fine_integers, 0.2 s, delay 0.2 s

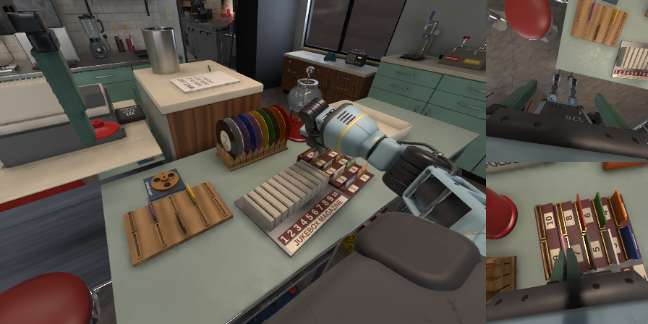R 546 -643 100, 6 -48 -88, -99 -14 1, 3. L 362 48 466, 0 0 -100, 0 -100 0, 110. Base. Head -32 38. Camera 149 -46 555, 67 -42 -62, -53 -85 0
54555,-64297,9981,20807,-18083,5308,294,36213,4834,46555,-31415,-4,-43,11000,0,0,0,-5596,6675

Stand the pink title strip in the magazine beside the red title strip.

54554,-64295,9566,20789,-18104,5386,0,36211,4826,46551,-31414,-2,-42,11000,4,1,0,-5591,6672
